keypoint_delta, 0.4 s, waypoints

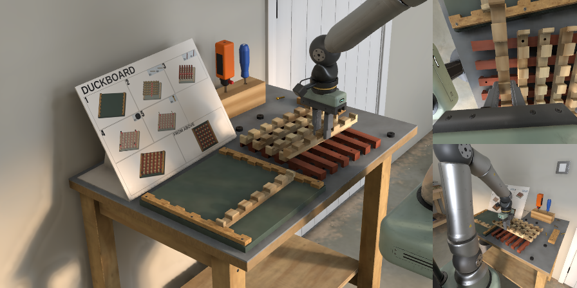R 244 817 1615, 0 100 0, -70 0 71, 21. Base. Camera 897, -2 46 89, 100 4 0

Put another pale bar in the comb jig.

R376503396486499514514499482
